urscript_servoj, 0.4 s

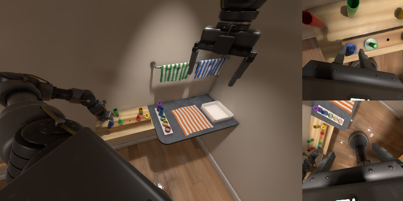R joints 144 -15 -111 66 -84 61 164, 453 56 618, 0 0 -100, 0 -100 0, 110. L joints 50 91 -90 114 -40 -24 129, 317 577 128, 24 11 -97, 42 -91 0, 38. Torso joints 878. Base. Head 35 44. Camera 117 47 778, 60 41 -69, 57 -82 0
servoj([2.5148, -0.2547, -1.9314, 1.1550, -1.4720, 1.0710, 2.8548]) # right
rq_move(0) # right
servoj([0.8644, 1.5931, -1.5693, 1.9935, -0.6959, -0.4272, 2.2450]) # left
rq_move(168) # left
set_torso([0.878])
set_base([0.000, 0.000, 0.0000])
set_head([0.6034, 0.7613])

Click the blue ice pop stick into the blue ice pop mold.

servoj([2.5147, -0.2510, -1.9261, 1.1603, -1.4727, 1.0671, 2.8588]) # right
servoj([0.8050, 1.5372, -1.6113, 1.9227, -0.5830, -0.4382, 2.2017]) # left
rq_move(177) # left
